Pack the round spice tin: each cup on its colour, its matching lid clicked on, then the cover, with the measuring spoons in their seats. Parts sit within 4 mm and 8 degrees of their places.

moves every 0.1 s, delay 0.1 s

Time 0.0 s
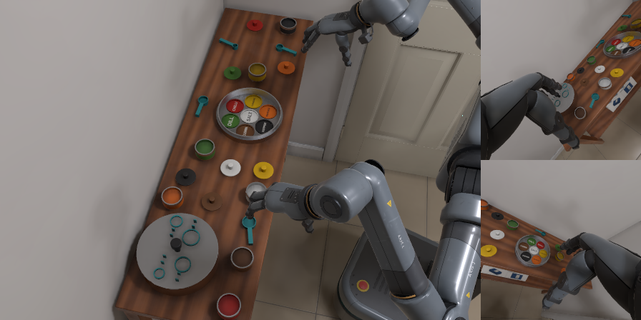C556 R560726487501600500413501550096t517487622i529606624m506607625r482607621e641700542 L527727372500600501587501450096t517513622i529394623m506393625r482393621e599740318

hold
Lm500502500
Lm500519499r501511501
Lm500544486r504542495
Li500501500m500555464r505563468
Lm500542457r504552450
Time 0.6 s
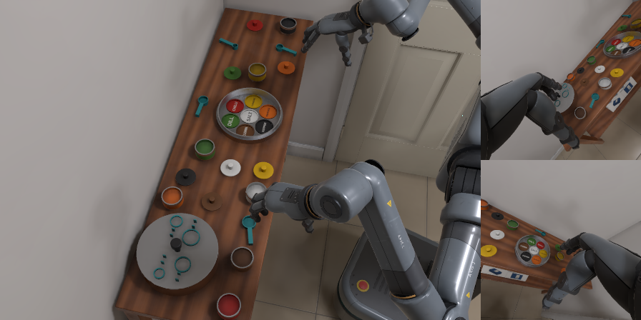C556 R560726487501600500413501549096t517487622i529606624m506607625r482607621e641700542 L527727372500600501587501450086t517513622i529394623m506426617r485422620e599740318

Lm500519469r501524457
hold
Lm500501494r500501493
Lm500500495r500500495
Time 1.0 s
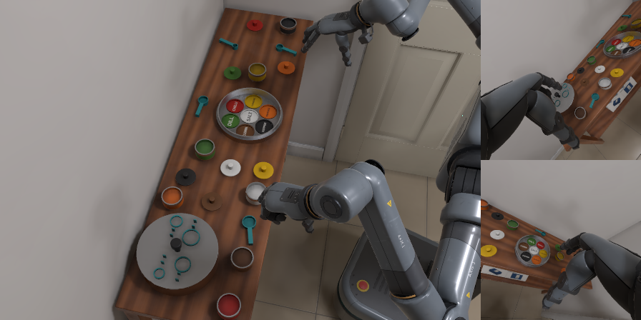C556 R560726487501600500413501549096t517487622i529606624m506607625r482607621e641700542 L527727372500600501587501450071t517513622i529395624m506456579r487460572e599740318

Rm500498500 Lr500499496
Rm500481499r501490501
Rm500456486r504458495
Ri500499500m500445464r505437468
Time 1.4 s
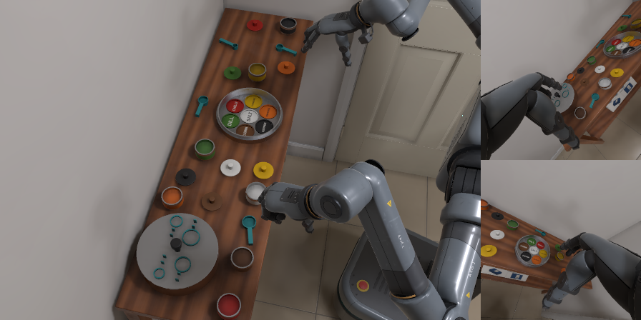C556 R560726487501600500413501550096t517487622i529606624m506595624r483600622e641700542 L527727372500600501587501450071t517513622i529395624m506456575r487460567e599740318

Rm500458457r504448448
Rm500481469r501476454
hold
Rm500499494r500500493
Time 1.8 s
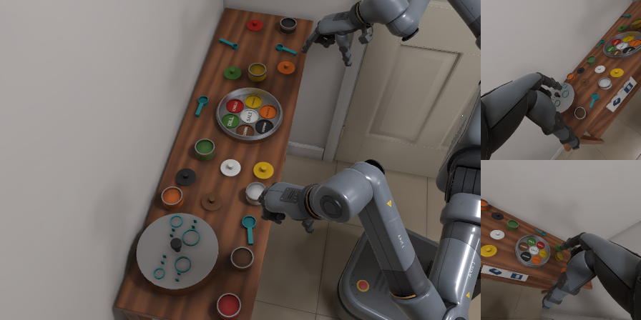C556 R560726487501600500413501550071t517487622i529605624m506544581r487540571e641700542 L527727372500600501587501450071t517513622i529395624m506456575r487460567e599740318

Rm500500495r500501497
B502500504
B509500515
B518500531
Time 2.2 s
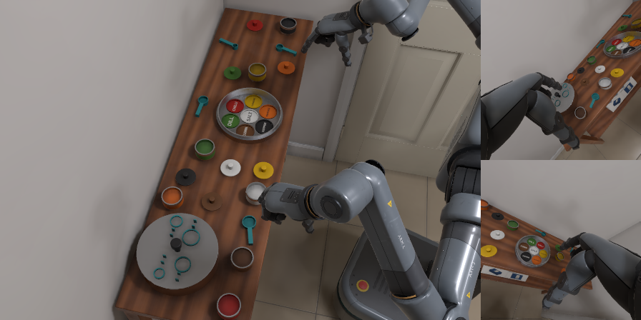C556 R560726487501600500413501549071t517487622i529605624m506544575r487541567e641700542 L527727371500600501587501451071t517513622i529395623m506456575r487460567e599740318

L497501500 B526501546
R495502499 L496502499 B532502558
B537502566
L500501498 B540503569
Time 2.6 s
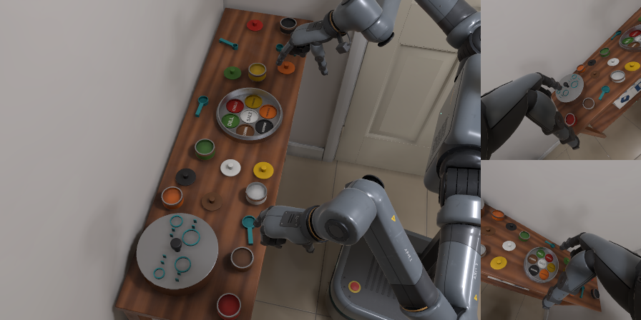C556 R540726476501600500407501536071t517487622i529605624m506544575r487541567e617700542 L525727356500600501593501464071t517513622i529395623m506456575r487460567e604740314

B541503571
B540503570
B538503565
B534502557
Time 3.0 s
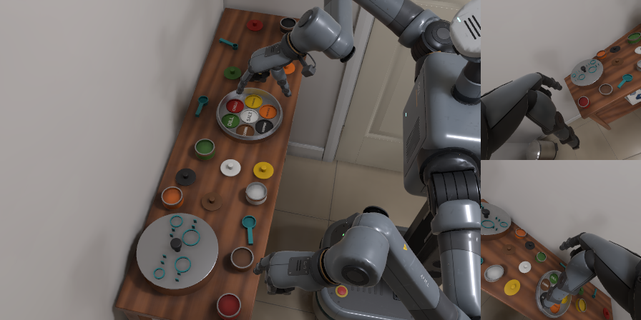C556 R516726454501600500401501515071t517487622i529605624m506544575r487541567e576700535 L526727334499600501599501485071t517513622i529395623m506456575r487460567e613740310

B528502546
B520501532
L502498502 B511501519
R503498502
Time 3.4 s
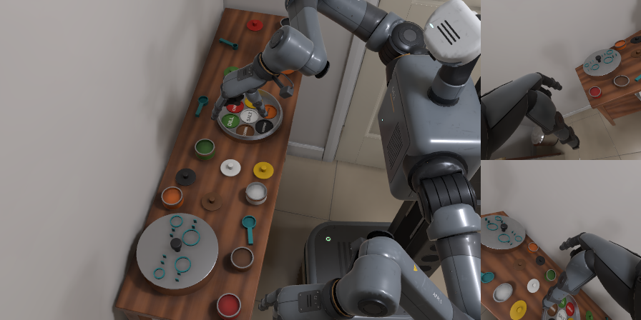C556 R503726438501600501400501502071t517487622i529605624m506544575r487541567e549700525 L529727320500600501600500498071t517513622i529395623m506456575r487460567e619740308

R503499503 L502498502
hold
hold
hold
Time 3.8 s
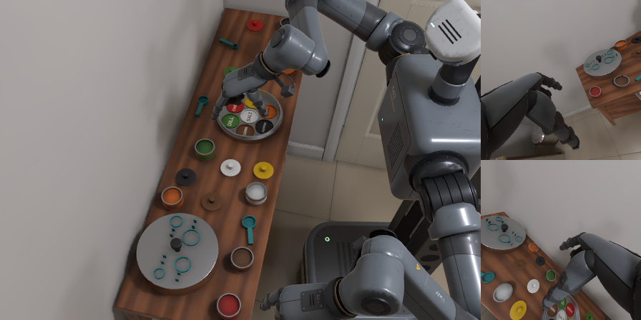C556 R504726439501600501400501502071t517487622i529605624m506544575r487541567e547700525 L530726321499600501600501498071t517513622i529395623m506456575r487460567e619740308

hold
hold
hold
R504514497500496501500t500504501i499491501 L494511505500502500500t500496501i499509501 B500500500
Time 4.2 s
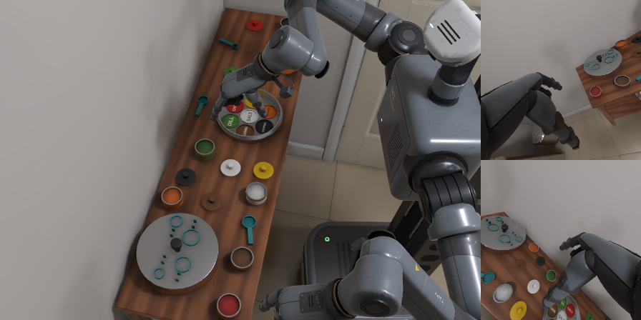C556 R503726438501600501400501501071t517487622i529605624m506544575r487541567e547700525 L529727320499600501600501498071t517513622i529395623m506456575r487460567e619740308

R506530493500492501500t500510502i499490502 L485524510500503499500t500490502i499510502
R507542490500489500500t500511501i499492501 L479533514500504499500t500489501i499509501
R508547489500488500500i500494500 L477537516499505500500i500506500
R510549488500487500500t500505500 L477540517500506500500t500495500
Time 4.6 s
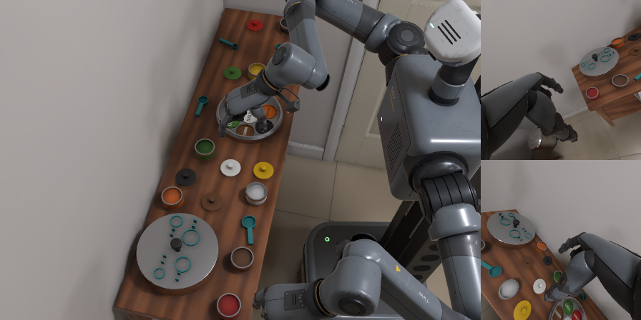C556 R506740435500600501401500489056t517497624i528595625m506544575r487541567e547706527 L523738325501600501600499493055t517503624i528406625m506456575r487460567e619741308

R510548488499487500500t500505501i500495501e500522504 L477540517500506501500t500495501i500505501
R510548488499487500500t500502500i500499500e501521503 L476539517500506501500t500498500i500501500
R510549488500487500500 L476540517500506501500e494494498
R509549488500488500500 L476539517500505501500e492490498
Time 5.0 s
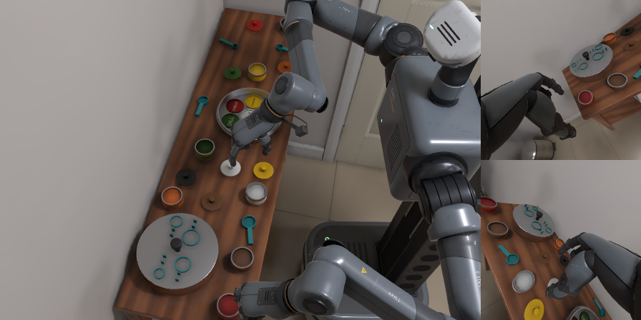C556 R510762430500600501405500469049t517502624i528590625m506544575r487541567e547716529 L512755332501600500599499484049t517498624i528410625m506456575r487460567e617742308

R509547489499488500500i500501500 L476539517500505501500i500499500e487493499
R508541491499489500500 L476540517500506501500
R506530493499492500500 L477538516500506501500
R503517496500496500500 L481533514500504501500
